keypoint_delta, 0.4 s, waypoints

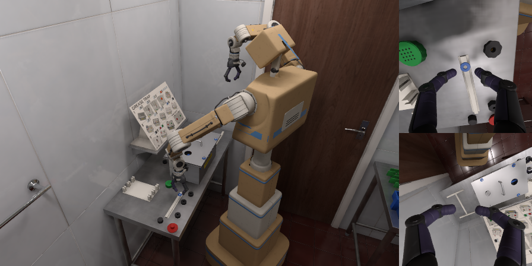R 204 595 1487, 0 100 0, -76 0 -65, 33, tips 0 -25 130, 0 24 130. L -116 1131 1081, 1 100 0, 85 0 -53, 34, tips 0 26 146, 0 -25 147. Base. Camera 1173, 0 55 84, 100 0 0

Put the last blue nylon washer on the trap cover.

R499500500499500497506500503i500500500 L500523500503501498495500502i500499500 B500500500
